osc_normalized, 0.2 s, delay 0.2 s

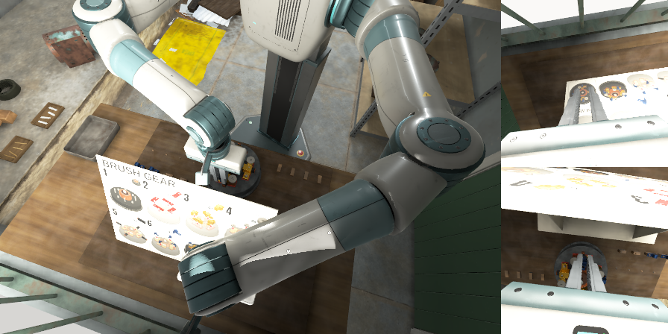R 561 134 145, 0 -1 -100, 29 -96 1, 11. L 750 301 165, 0 0 -100, 32 -95 0, 20. Base. Camera 729 333 746, -37 -23 -90, -59 81 3

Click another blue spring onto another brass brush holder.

[0.000, -0.001, -0.008, 0.006, 0.002, 0.009, 1.00, 0.000, -0.002, 0.001, 0.000, 0.000, 0.000, 0.69, 0.000, 0.000, 0.000]
